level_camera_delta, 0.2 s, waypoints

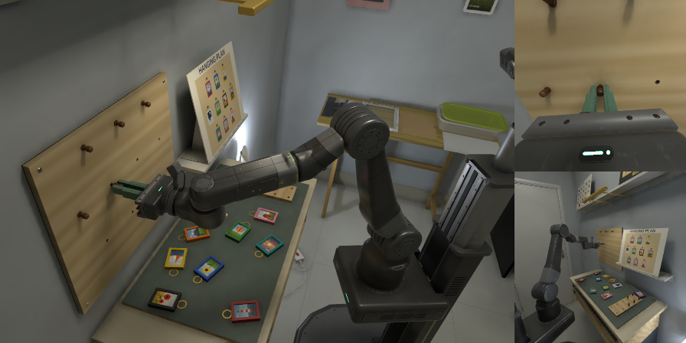R -292 566 687, -96 0 28, 28 0 96, 11. Base. Camera 953, 3 59 81, 100 -6 0

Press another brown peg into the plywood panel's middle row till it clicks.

R489501504500500500489 B500500500
